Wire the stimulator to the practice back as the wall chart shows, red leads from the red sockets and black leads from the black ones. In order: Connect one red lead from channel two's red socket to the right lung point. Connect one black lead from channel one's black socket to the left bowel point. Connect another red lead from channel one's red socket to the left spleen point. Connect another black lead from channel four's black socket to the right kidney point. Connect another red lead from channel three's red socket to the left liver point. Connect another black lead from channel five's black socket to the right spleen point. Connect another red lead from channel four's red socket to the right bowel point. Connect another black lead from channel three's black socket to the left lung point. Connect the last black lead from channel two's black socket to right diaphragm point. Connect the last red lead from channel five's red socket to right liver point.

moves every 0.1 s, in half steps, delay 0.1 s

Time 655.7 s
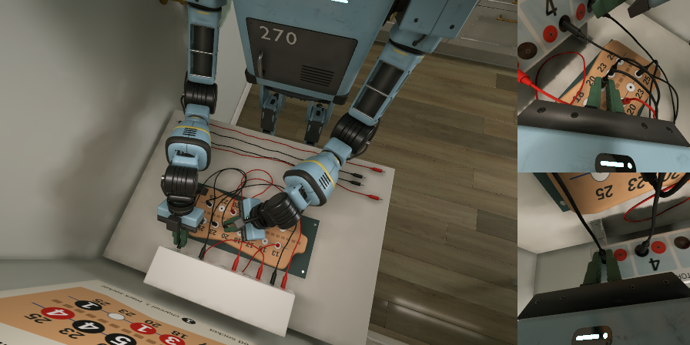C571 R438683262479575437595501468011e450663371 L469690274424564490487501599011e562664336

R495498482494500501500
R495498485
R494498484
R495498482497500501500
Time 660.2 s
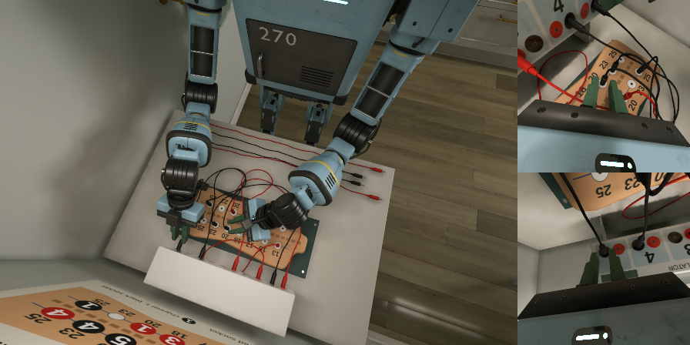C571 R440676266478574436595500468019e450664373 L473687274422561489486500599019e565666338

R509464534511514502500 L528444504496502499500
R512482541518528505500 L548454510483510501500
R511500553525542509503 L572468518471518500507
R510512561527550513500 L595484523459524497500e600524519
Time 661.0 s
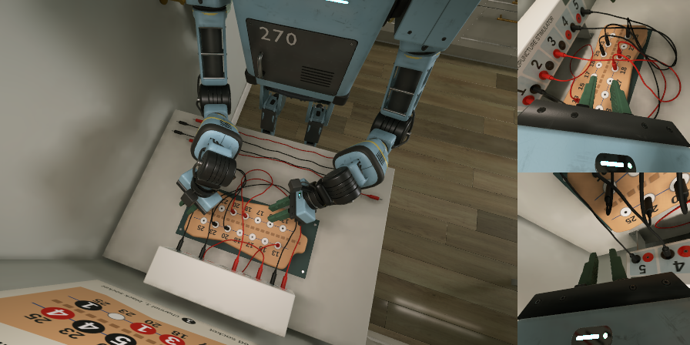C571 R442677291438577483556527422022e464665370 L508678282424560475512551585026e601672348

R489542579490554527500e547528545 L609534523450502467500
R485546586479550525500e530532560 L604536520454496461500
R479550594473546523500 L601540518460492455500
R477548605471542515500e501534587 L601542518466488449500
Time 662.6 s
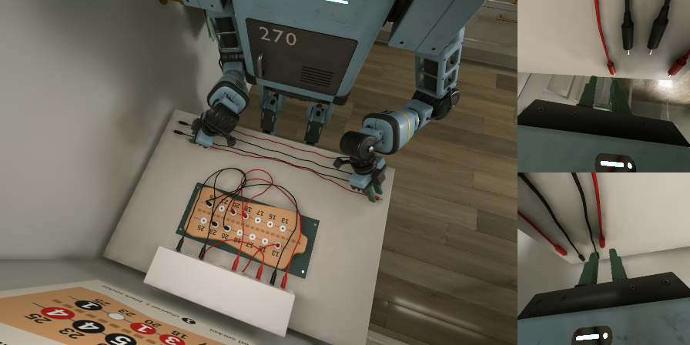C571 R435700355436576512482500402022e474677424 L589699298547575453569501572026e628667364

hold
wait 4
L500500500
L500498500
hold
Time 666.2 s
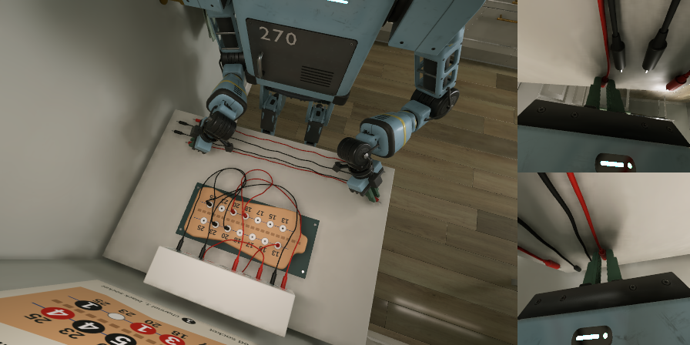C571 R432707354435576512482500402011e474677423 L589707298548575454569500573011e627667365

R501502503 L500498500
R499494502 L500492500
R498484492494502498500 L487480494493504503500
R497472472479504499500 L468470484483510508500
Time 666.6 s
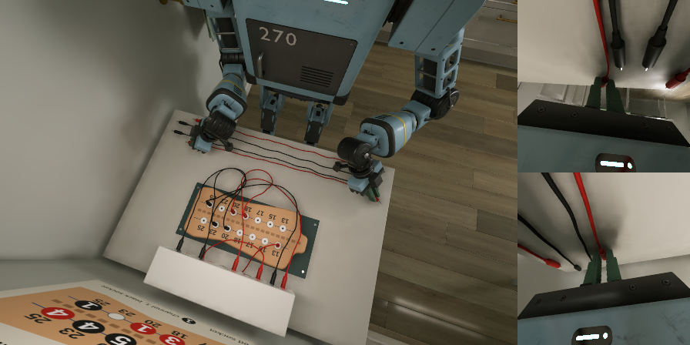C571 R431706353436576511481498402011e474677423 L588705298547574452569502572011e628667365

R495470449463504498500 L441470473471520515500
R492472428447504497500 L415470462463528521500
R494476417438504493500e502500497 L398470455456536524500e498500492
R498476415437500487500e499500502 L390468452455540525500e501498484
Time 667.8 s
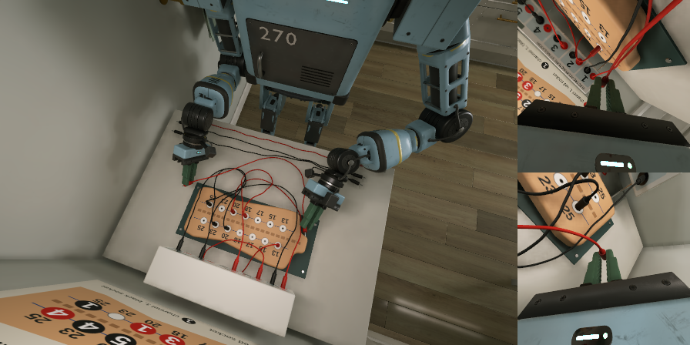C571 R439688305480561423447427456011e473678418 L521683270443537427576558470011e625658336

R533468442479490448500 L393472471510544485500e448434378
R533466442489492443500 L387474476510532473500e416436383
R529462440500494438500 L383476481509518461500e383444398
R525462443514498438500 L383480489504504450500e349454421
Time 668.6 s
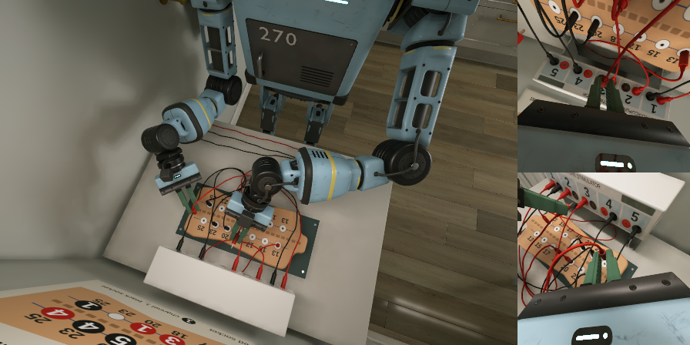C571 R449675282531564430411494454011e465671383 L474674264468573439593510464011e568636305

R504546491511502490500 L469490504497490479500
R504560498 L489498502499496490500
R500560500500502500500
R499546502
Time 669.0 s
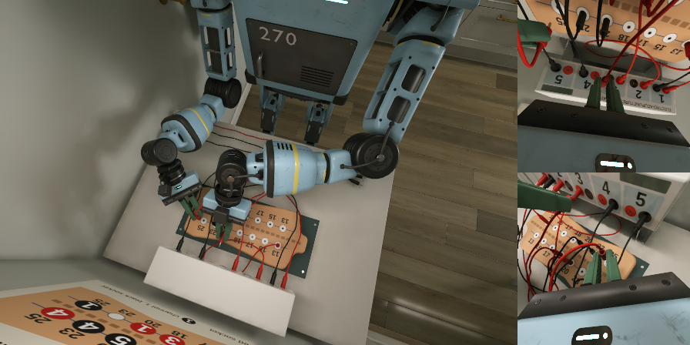C571 R450687281534566433411500455011e466672383 L470673265479575437595500468011e558633307

R499528502
hold
R500504500
hold
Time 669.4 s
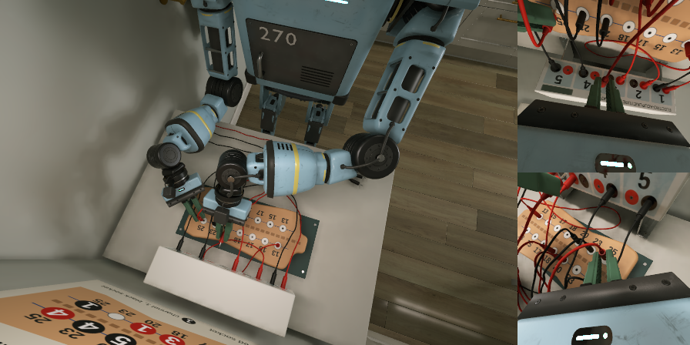C571 R450690281533566432410500456011e466672384 L470673265478575437595500468011e558633307

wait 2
R502504501501500498500
R502508501
R500514500
R500516500
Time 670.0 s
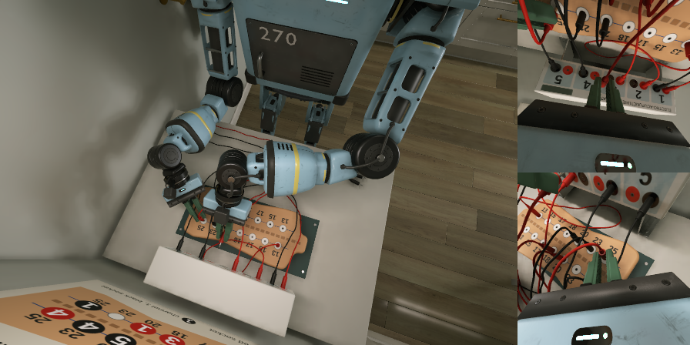C571 R450692281534566433410501456011e467672385 L470673265478575437595500468011e558633307

R500516500
hold
hold
R500508500
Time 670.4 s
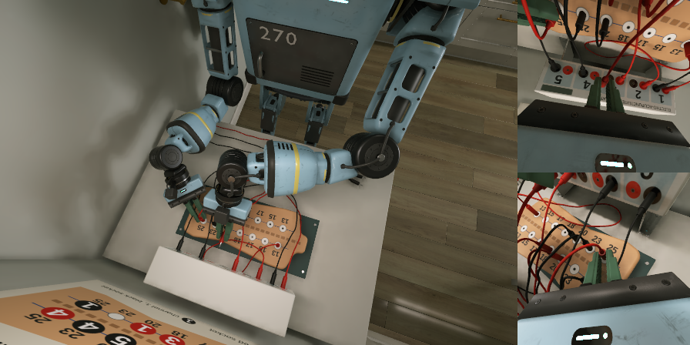C571 R450693281534565432410500456011e467672385 L470673265478575437595500468011e558633307

hold
R500506500
R500512500
R502520501
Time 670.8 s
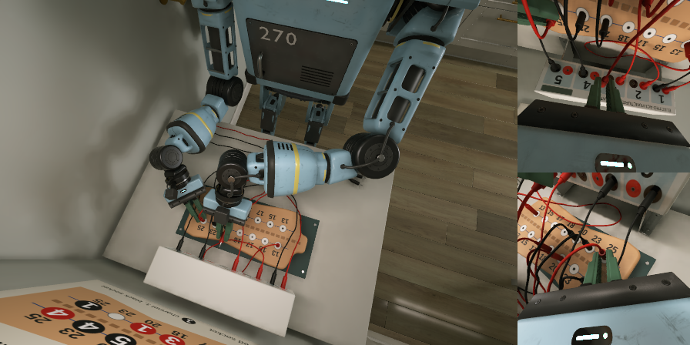C571 R450694281534565432410500456011e467672385 L470673265478575437595500468011e558633307

R501524503503500502500
R501526503508500503500
R499526502
R499526502511500502500
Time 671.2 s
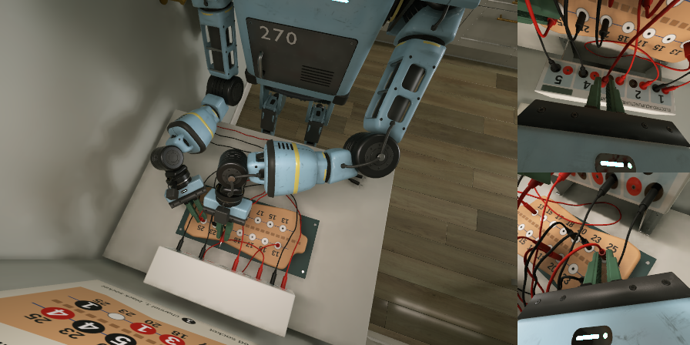C571 R450695281534566432410500456011e467672385 L470673265478575437595500468011e558633307

R501522503506500502500
hold
R501522503
hold
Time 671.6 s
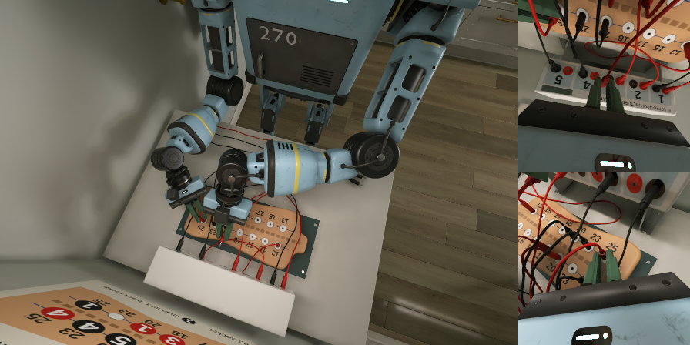C571 R450695281533566432410500456011e467672385 L470673265478575437595500468011e558633307

hold
R499510502
R500498500504500501510
R500496500504500501509
R501494498
hold
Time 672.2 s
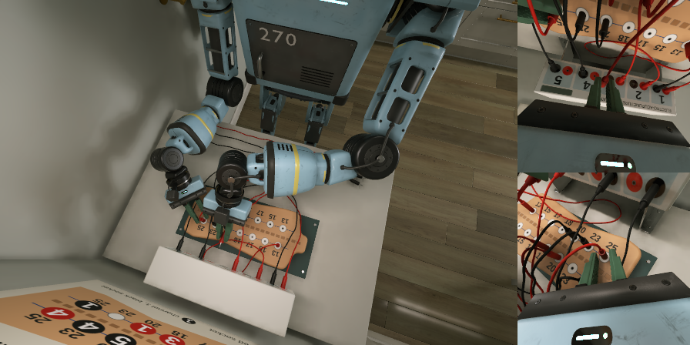C571 R450695281533567434410501456020e467672384 L470672264478575437595500468011e558633307

R502500501 L500502500
R497494505 L496502499
R495484511 L490504501
R491466518 L480512494
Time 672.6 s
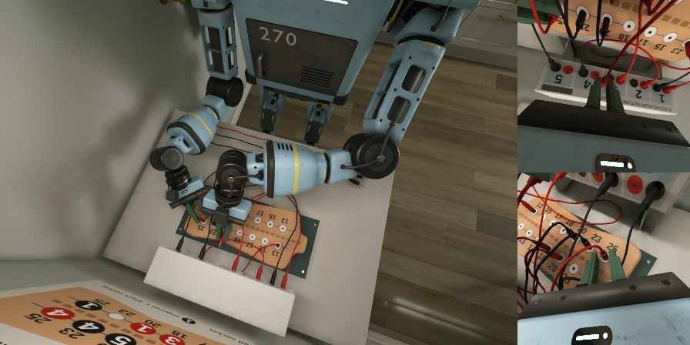C571 R450693282533567434410501456020e467672385 L469672264478575437595500468011e557632307

R489452521 L473522487500498500500
R490444520 L473534475
R493446515 L477542469
R495458508 L488534475
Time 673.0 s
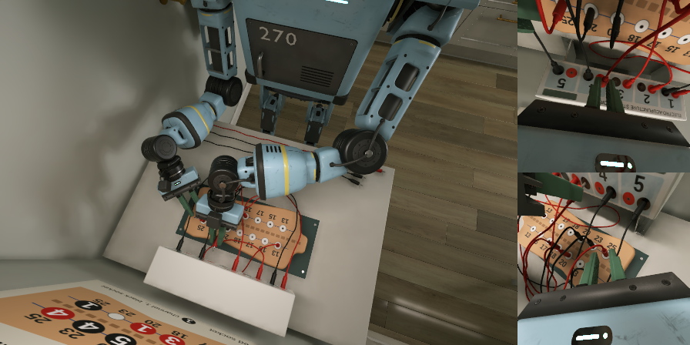C571 R447682286533567434410501456020e465672385 L464678260479575437595500469011e549632311

R497474505 L494520484
R499488504 L498510492
hold
R500502500
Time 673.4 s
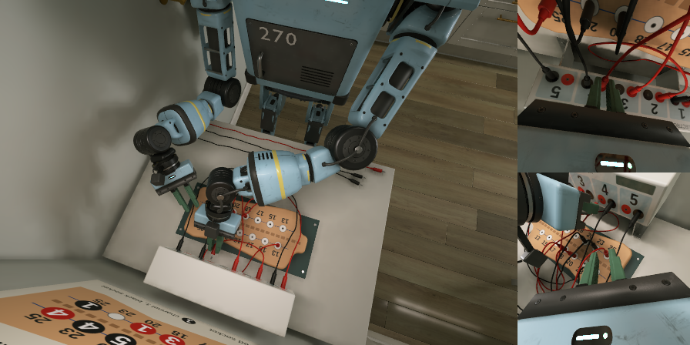C571 R447677287533567434410501456020e465672384 L462682257479575437595500469011e548632312

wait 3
L500502500
L498502499
L496502495
L495502490
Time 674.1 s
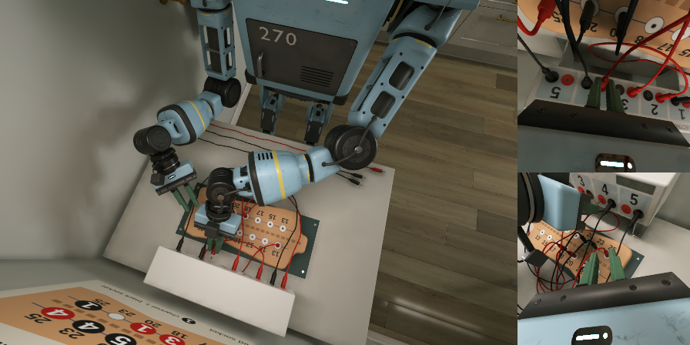C571 R447677287533567434410501456020e465672384 L462682257479575437595500469011e547632312

L497502486
L497502486
L497500491
hold
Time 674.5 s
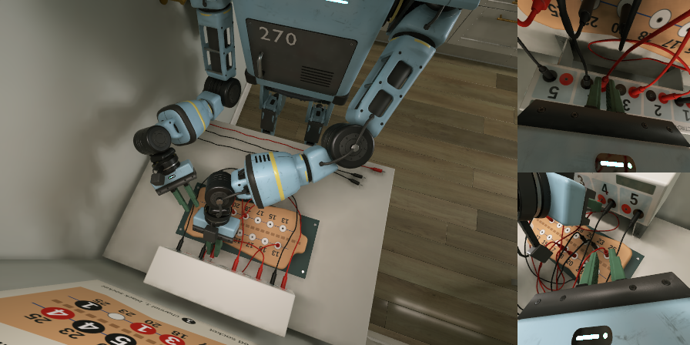C571 R447678287533567434410501456020e465672384 L461683254479575437595500469011e545631313

hold
L498500496
L496500488
L495500482
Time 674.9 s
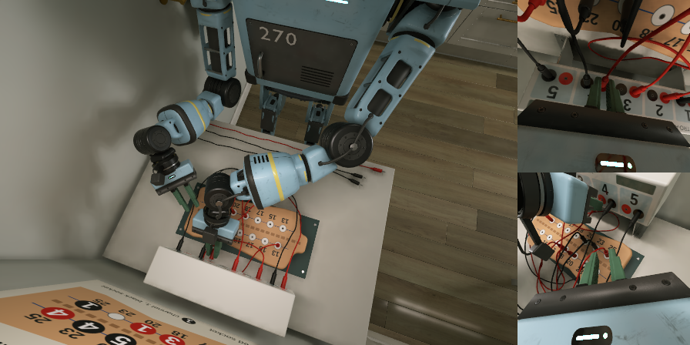C571 R447677287533567434410501456020e465672384 L461683253479575437595500469011e544631313

L493498481
L493498481
L495498482494502501500
hold
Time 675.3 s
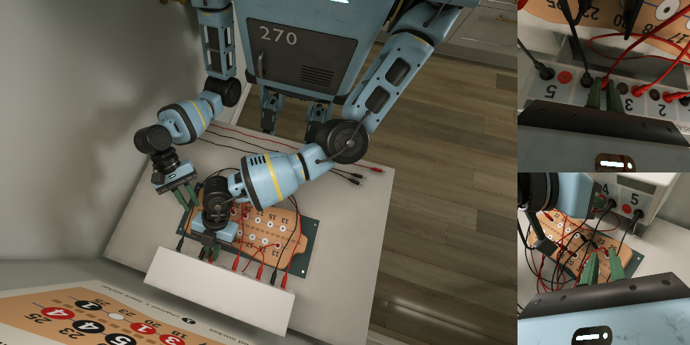C571 R447677288533567434410501456020e465672384 L461683252480575438595500469011e542630314

L493498481496500502500
L494498480499500502500
hold
hold
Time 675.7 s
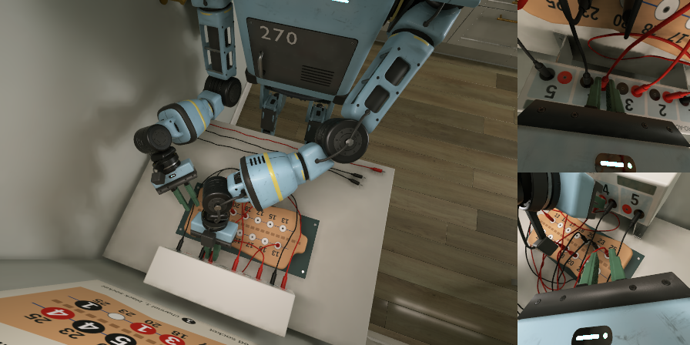C571 R447677287533567434410501456020e465672384 L461683252480576439595500469011e542629314

hold
L498498496
L502500508496500502510
L504500512496500502508
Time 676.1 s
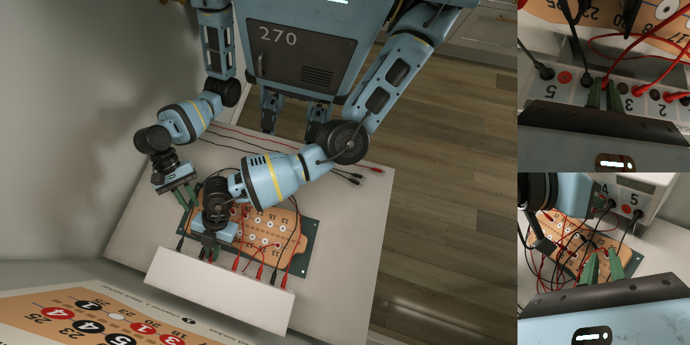C571 R447677287533567434410501456020e465672384 L461682252480576438595500469019e544630314

hold
hold
R499500502499498502500
R493504510497496508500 L501492503
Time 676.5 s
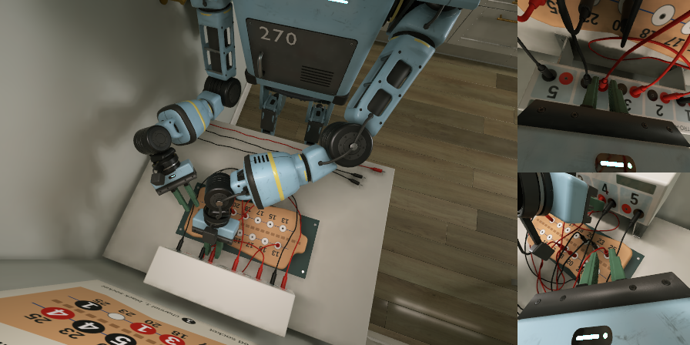C571 R447678287533567434411500455020e465672384 L461683254479575437595500469019e545631313

R487510527492494519500 L503480509
R477516554489490536500 L505462518
R467526576489488550500 L509450523500502500500
R462530588490488560500e484522616 L521452523501508506500
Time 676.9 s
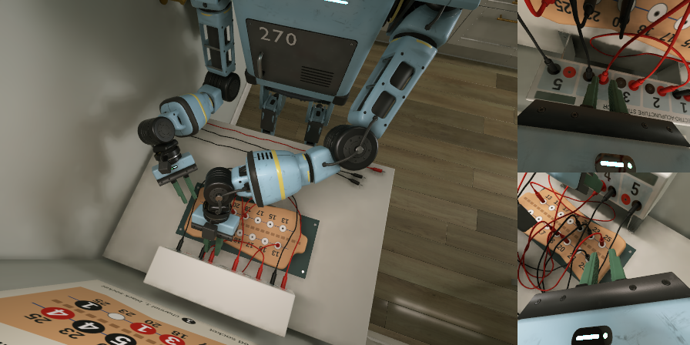C571 R442682298520570431417475450020e463676398 L462675257478575437595501468019e549631311

R462532588495490563500 L534466522500516514500
R469528580504492560500 L552490522499528523500e622528467
R475524575509496556500 L567506525498538529508
R477526576516498556500 L583518530497540534500
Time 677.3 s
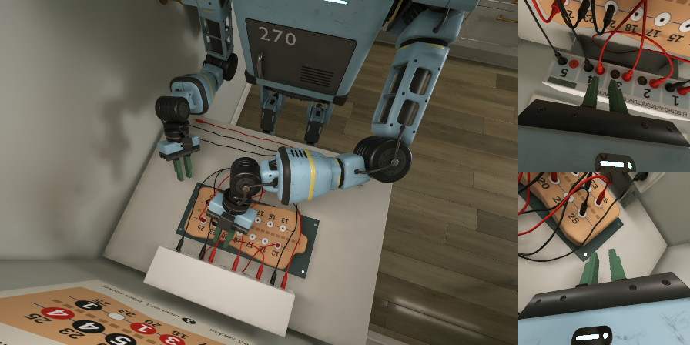C571 R435688316492573432440442445020e462677421 L473671263455569443586514450019e574636304

R473530582525500557500 L596522539495542537500
R472528584534502553500 L605522547489532536500
R473526585542502549500e494492539 L611524553484518532500
R473522578547502542500e486494522 L603526555481500526500
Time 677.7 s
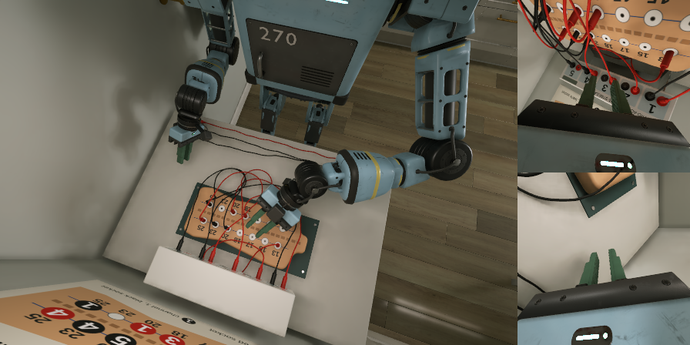C571 R429694335461577450465438430020e463675434 L496676272428549451566529431027e611645313

R472520572549504534500e487498506 L595526552481482519500
R472516568551504528500e484500495 L590522549482468512500
R471516570555502522500e476500489 L593528551487452508500
R470512571559500519500 L596526551491442506500
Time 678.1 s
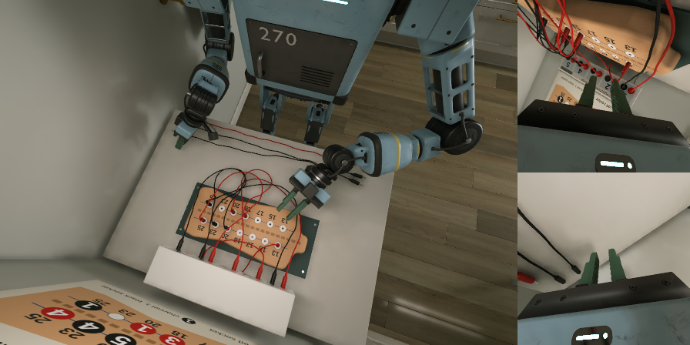C571 R423698351442579482477462410020e459675435 L516681284437535431578528444027e626659338

R471512567560500515500e491502485 L597526549501436503500e504548619
R473510559553498511500e518506483 L598530547510432499500e490538603
R484506540537498505500e525506488 L596530543517434496500e480534590
R492504523522500503500e514504493 L593532544524436496500e474528576
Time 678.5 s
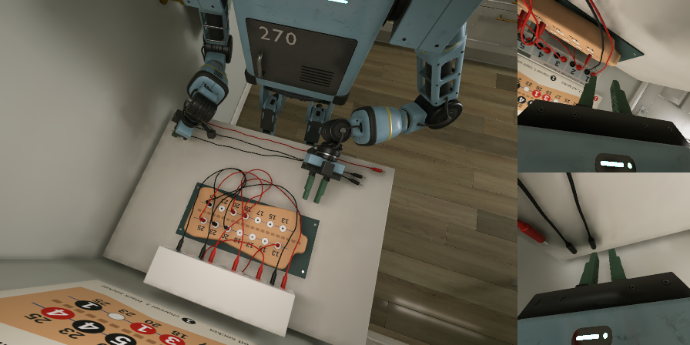C571 R418700363435575510480496402020e460676433 L537687294475540412595529487027e626667361

R496500509e506502494 L593532544530438494500e471522562
L590534542536442492500e471518552
L588534541542444491500e470516542
L587532542543446492500e467514533
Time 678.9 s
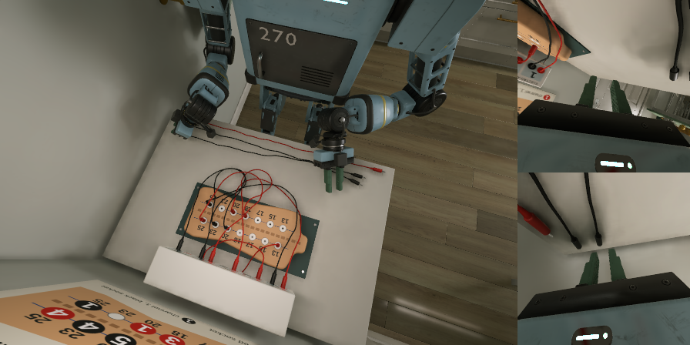C571 R417700364435574513480500402020e461676432 L557693303515562423591522535027e621671373

L581530541543450492500e457516544
L571528537542456491500e440520559
R498498499500500500500 L551520528530468494500e442514553
L532514521522478495500e454510537
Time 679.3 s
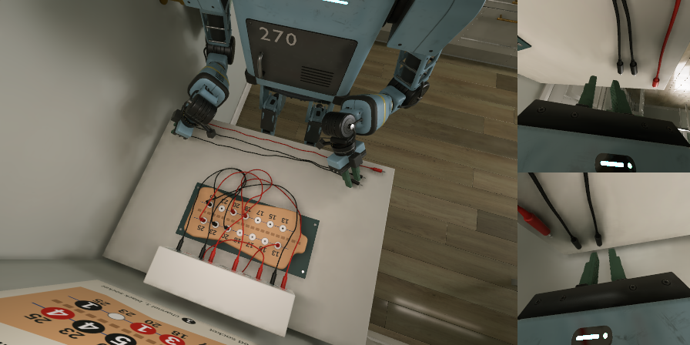C571 R417700364435575513480500402020e461676432 L572698310538578451576504565027e611674383

L515506510e474504519
L504504505
hold
hold
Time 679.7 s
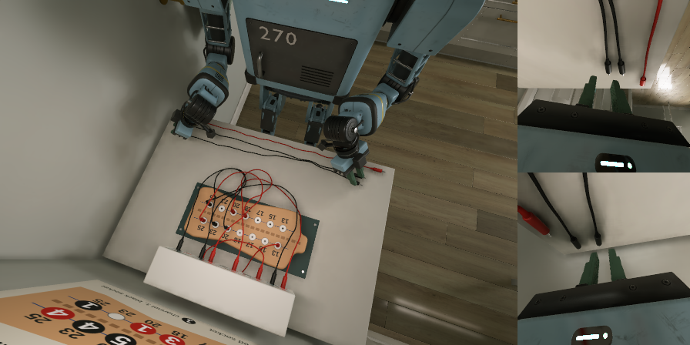C571 R417700364435575513480500402020e460676432 L574699312541580456573500569027e608675386

R501512503e511502502 L498512499
R502524504e524502504 L498524496e486502515
R502532504e531502504 L497534498e478500526
R502530501e522500503 L497534498e485498519
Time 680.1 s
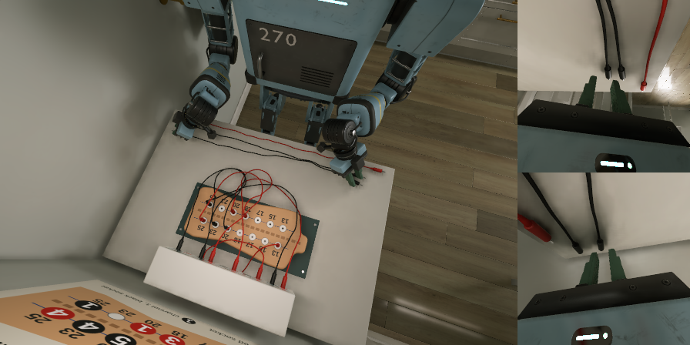C571 R417704365435575513480500402020e465676433 L574704311541580456573500569027e605675389

R501526503502500501500 L500528500
R500516500 L500518500
R501508498
R500506500498500499503
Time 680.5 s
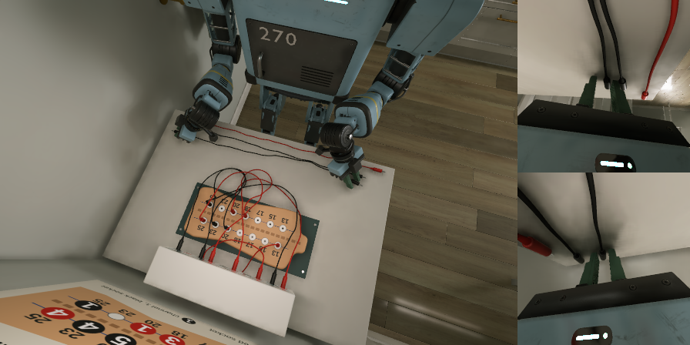C571 R417708365434574514480500402019e466676433 L574707311541580456573500569026e605675390

hold
R501506498501500498500
hold
hold
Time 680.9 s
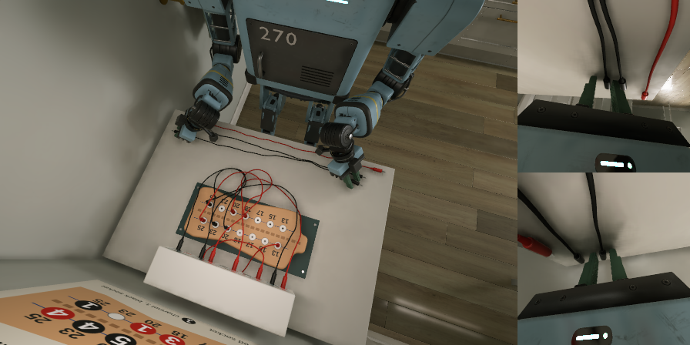C571 R417708365434574514480500402022e466676433 L574707311541580456573501569026e605675390

R501506498499500497478 L500506500503500499474
hold
hold
hold
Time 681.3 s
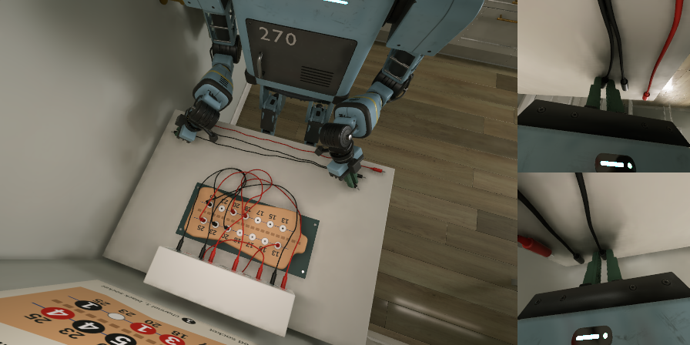C571 R417708365434574514479500402011e466676433 L573707311541580456573501569011e604675390

R500504500
R500498500 L503500502
R502490497501498498500 L502490501502500501500
R508474477502490501500 L490476486495502511500
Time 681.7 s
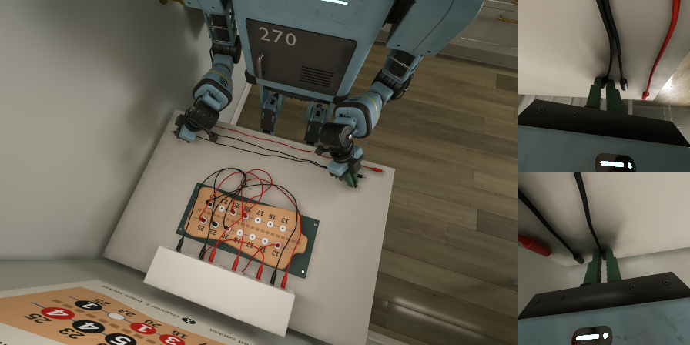C571 R417707365435574514480500402011e466676433 L574707311541580456573500569011e604675390

R518464450502482504500e509506468 L475466469486504522500
R529464419504470505500e518508450 L455464452479508536500
R538464394505462508500 L441464437476512549500
R545462384505456508500 L432462432478514555500
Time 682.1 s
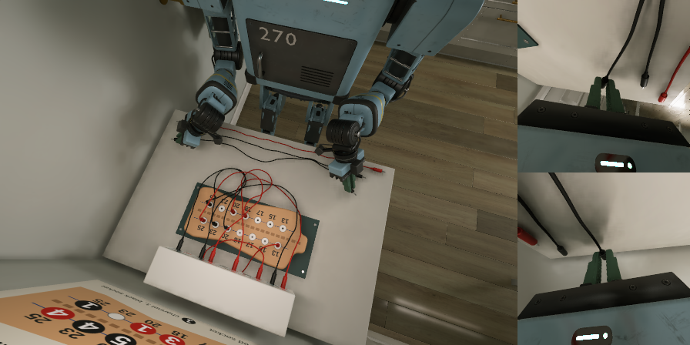C571 R423699348430571501501502400011e468678422 L564699301517581443573529562011e605675388

R548462383503454507500 L427462433481516559500e511500476
R548464383504456505500 L425462439488514562500e507502467
R550462382504456505500 L423462445499512564500e497504460
R555462383502454504500 L421464453510510561500e483506453
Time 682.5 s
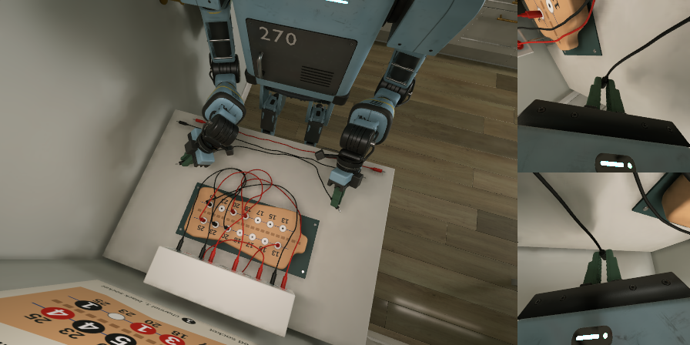C571 R434690322430568479534507406011e465677406 L548690288475574437557564552011e605676381

R558462385500454500500 L424464460518506560500e472506448
R563466388501454498500 L428466468529502557500
R566466391501454498500 L434466474537500553500
R573468392501454496500 L438468479542496546500
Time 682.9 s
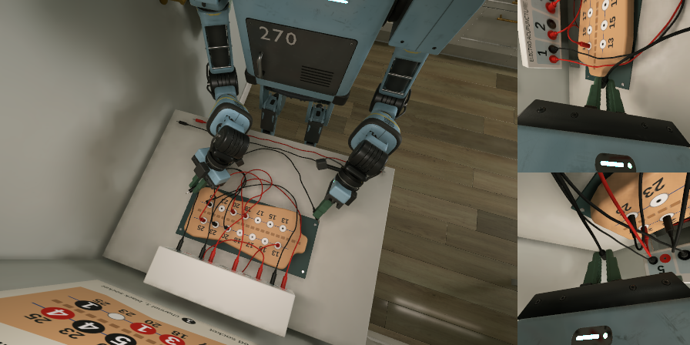C571 R448682297441568457564508424011e465674390 L532682280443567453528570565011e596677369

R576472394500452493500e500476431 L443472482548492541500
R582476396502450489500e500472431 L448474485552490534500
R583482399503452488500e495466430 L452474486554488530500
R574492405500458488500e494464436 L457474486556484524500
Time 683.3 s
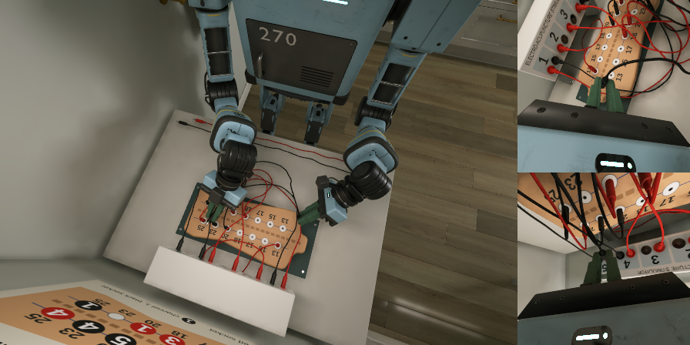C571 R466676274464572441588505452011e465667375 L521676276427563473505545589011e582676357

R557506416502466489500e498466448 L461478487556482520500
R531524434500478493500 L464488489552482515500
R507536449501490496500 L473500490543484511500
R496538466 L484526495527488506500
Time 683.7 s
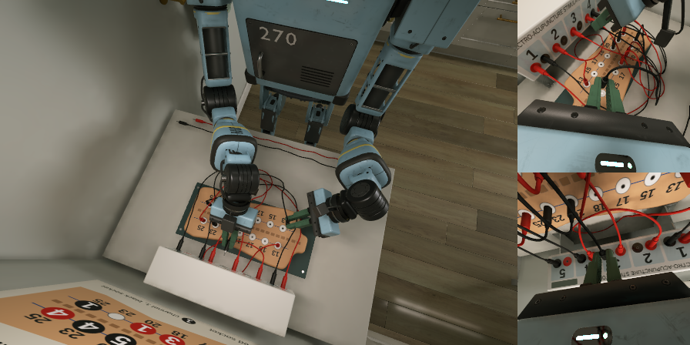C571 R473681259478574436595501468011e465661365 L513673273422561488490507599011e570672350

R494526480 L492548497512494503500
R495514492498500499500 L497562501504498501500
R498504499 L499562502
L502548501
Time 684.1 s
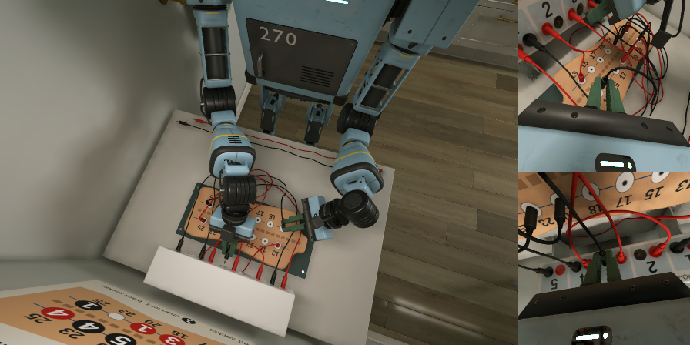C571 R473684256479574436595500469011e465660364 L512685273421561490487500599011e570673352

L503530499
L500514500
hold
hold
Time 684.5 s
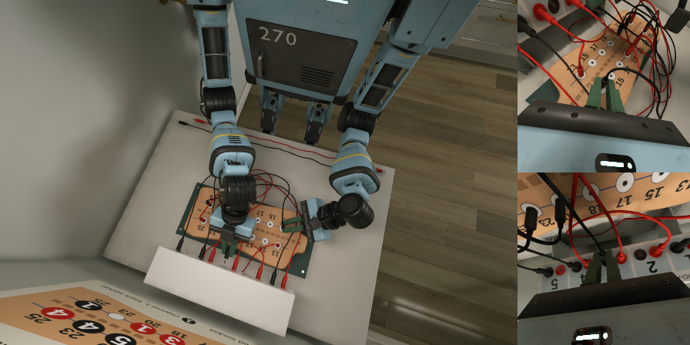C571 R473684256479574436595500468011e465660364 L512689273421561489487500599011e570673353

hold
R499496497 L502502501501500503500e513504499
R501494496 L504506501e522504500
R499496490 L504510501e522504500
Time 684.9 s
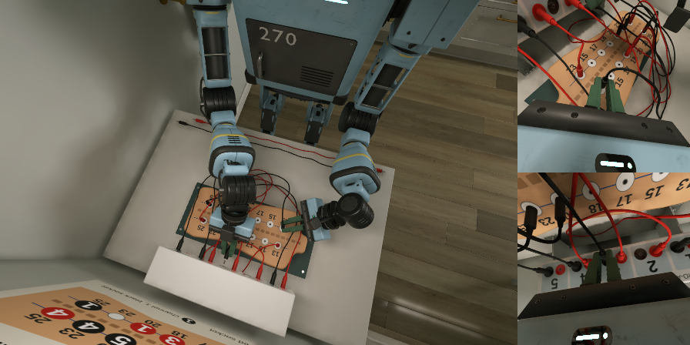C571 R472683256478574436595500468011e465660364 L512690273421560489487500599011e573674353

R497498486 L500510500e517502499
R494504487503500499500 L500518500e512502500
R495498485 L500516500
hold
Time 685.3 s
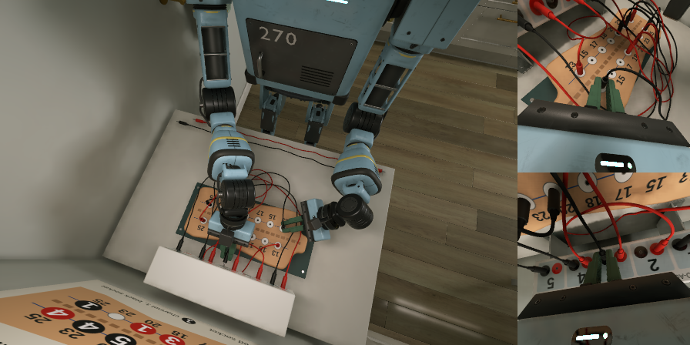C571 R472683253479575437595500468011e465658361 L512692273420559489487500599011e575674353

R497500493 L500510500
hold
hold
R499500494
R496500488 L502512501
